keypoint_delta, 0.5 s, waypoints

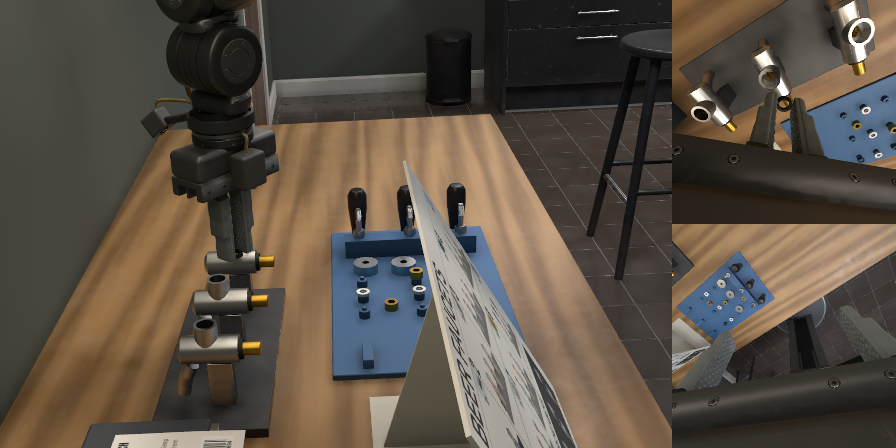R 98 41 1326, 0 100 0, 36 0 93, 110. L -131 411 897, 0 100 0, 65 0 76, 16. Camera 552, -2 40 92, 100 5 0

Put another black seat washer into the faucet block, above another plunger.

R500500500 L479506493496501496503501505
